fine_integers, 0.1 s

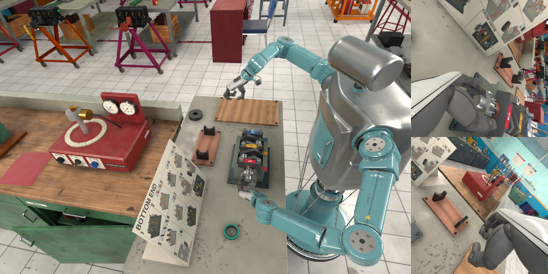R 521 -239 202, 0 0 -100, 100 1 0, 13, tips 17 27 107, 17 66 108, 6 44 74. L 472 162 88, -15 -99 0, -58 8 81, 68, tips 16 -5 124, 24 -88 126, 7 -88 126. Base. Camera 561 781 938, 9 -71 -70, -100 -6 -7
52143,-23890,20201,-22144,-22278,45,1254,1712,2750,10673,1724,6638,10813,635,4368,7368,47243,16224,8821,14678,-5988,3749,6762,1551,-538,12433,2416,-8792,12566,663,-8807,12552,0,0,0

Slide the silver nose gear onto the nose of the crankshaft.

52144,-23884,20209,-22145,-22279,46,1262,1647,2690,10659,1761,6687,10802,635,4380,7308,47301,16625,8820,14684,-5984,3752,6731,1485,-564,12435,2412,-8732,12565,657,-8834,12551,1,4,2
